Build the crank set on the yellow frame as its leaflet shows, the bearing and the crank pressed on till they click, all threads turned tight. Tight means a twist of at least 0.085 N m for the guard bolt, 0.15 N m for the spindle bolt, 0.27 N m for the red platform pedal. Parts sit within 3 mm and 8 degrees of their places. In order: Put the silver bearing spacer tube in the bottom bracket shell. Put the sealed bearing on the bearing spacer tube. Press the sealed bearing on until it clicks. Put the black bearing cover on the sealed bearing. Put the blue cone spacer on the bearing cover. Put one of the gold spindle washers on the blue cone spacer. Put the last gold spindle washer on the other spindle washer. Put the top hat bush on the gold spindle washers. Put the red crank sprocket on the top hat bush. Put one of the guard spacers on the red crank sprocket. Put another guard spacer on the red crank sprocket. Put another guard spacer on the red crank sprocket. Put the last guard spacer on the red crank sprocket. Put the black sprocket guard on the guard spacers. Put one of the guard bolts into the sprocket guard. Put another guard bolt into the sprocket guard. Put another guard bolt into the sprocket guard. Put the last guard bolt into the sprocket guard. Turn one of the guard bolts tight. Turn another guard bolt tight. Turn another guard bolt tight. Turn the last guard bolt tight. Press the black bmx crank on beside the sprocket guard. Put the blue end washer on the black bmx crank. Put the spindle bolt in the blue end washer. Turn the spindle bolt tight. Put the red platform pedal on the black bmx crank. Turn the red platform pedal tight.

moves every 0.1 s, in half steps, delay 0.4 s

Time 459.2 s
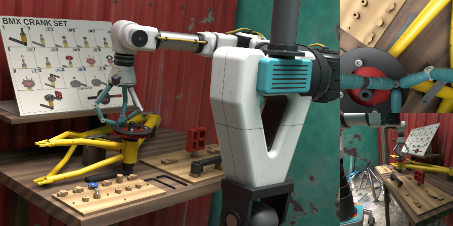C513 R471602621500600500416500554009t500490666i510506667m490506667e561532636

R500500496500372500500
R500500496500372500500e500504500
R500500496502370500500
R500498496502370500500
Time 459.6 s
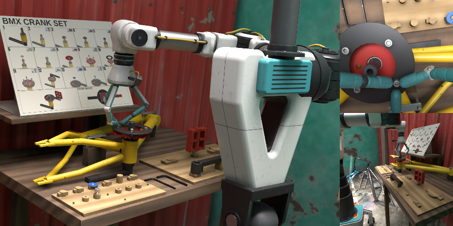C513 R470602621500600500403500476012t500488667i511506667m489506667e561532637

R500498496500370500500e500502500
R500498498500388500500
R500498498500430500500
hold
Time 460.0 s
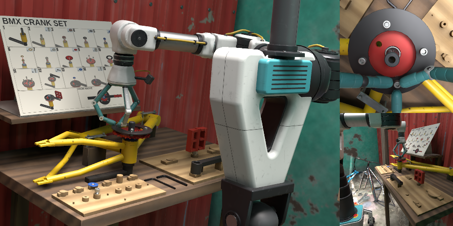C513 R470602620500600500460500409012t500488667i511506667m489506667e561533636

hold
hold
Rt500502500i499499500m501499500
R500498498500502500500t500505500i496498500m504497500
